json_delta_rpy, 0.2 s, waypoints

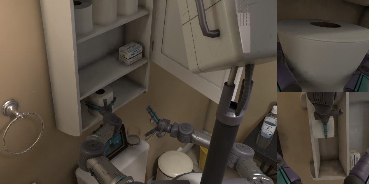R 457 118 51, 42 91 0, 0 0 100, 83, tips 0 -73 79, 8 73 80, -8 73 80. L 588 295 59, 96 29 0, 29 -96 0, 83, tips 0 62 88, 8 -62 89, -8 -62 89. Camera -551 258 937, 80 -9 -59, -7 -100 5

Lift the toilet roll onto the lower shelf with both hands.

{"right": {"position": {"x": 7.4, "y": 22.4, "z": 0.6}, "rotation": {"roll": -0.8, "pitch": 0.2, "yaw": 0.3}, "thumb": {"thumb_x": 0.0, "thumb_y": 0.0, "thumb_z": 0.7}, "index": {"index_x": 0.0, "index_y": -0.3, "index_z": 0.7}, "middle": {"middle_x": 0.0, "middle_y": -0.3, "middle_z": 0.7}}, "left": {"position": {"x": 5.7, "y": 1.4, "z": -0.5}, "index": {"index_x": 0.0, "index_y": -0.1, "index_z": -0.1}, "middle": {"middle_x": 0.0, "middle_y": -0.3, "middle_z": -0.1}}}
